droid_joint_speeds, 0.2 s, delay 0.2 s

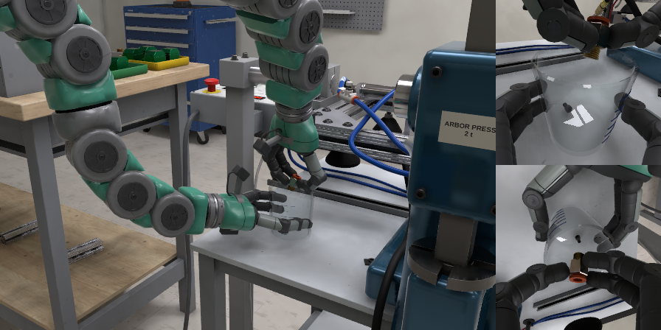R joints -15 21 5 13 5 17 -84, 824 -45 101, 25 17 -95, 1 98 17, 14, tips 0 -18 130, 12 12 130, -12 14 131. L joints -26 23 12 27 -12 -24 82, 823 -36 41, 93 -30 -23, -31 -95 0, 74, tips 0 49 145, 12 -42 147, -12 -42 147. Camera 191 -585 445, 65 68 -35, 72 -69 0

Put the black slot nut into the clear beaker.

[0.14, -0.04, -0.04, 0.08, -0.17, -0.08, 0.65, 0.79, 0.000, -0.006, -0.001, 0.000, 0.012, 0.000, 0.000, 0.010, -0.001, 0.00, 0.00, 0.00, 0.00, 0.00, 0.00, 0.00, 0.53, 0.000, 0.000, 0.000, 0.000, 0.000, 0.000, 0.000, 0.000, 0.000]
